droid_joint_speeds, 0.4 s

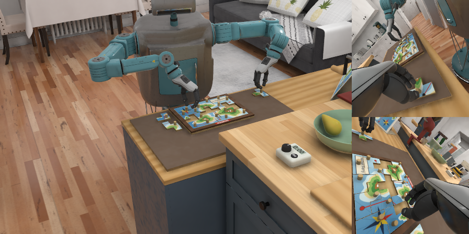R joints 106 32 -86 121 65 -67 49, 485 -13 86, -1 0 -100, 70 71 -1, 18, tips 15 30 125, 24 64 126, 6 63 125. L joints 122 113 -104 131 111 -68 -45, 344 371 60, 0 0 -100, -50 86 0, 18, tips 16 -31 125, 24 -64 126, 6 -63 125. Torso joints 151. Base. Camera 2191 -370 968, -87 15 -48, 20 98 -6

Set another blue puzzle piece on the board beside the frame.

[-0.03, -0.85, -0.06, -0.66, -0.12, -0.01, 0.09, 0.81, 0.000, 0.000, 0.000, 0.000, 0.000, 0.000, 0.000, 0.000, 0.000, -0.01, 0.00, -0.02, 0.00, -0.01, 0.02, -0.01, 0.81, 0.000, 0.000, 0.000, 0.000, 0.000, 0.000, 0.000, 0.000, 0.000, 0.005, 0.000, 0.000, 0.000]
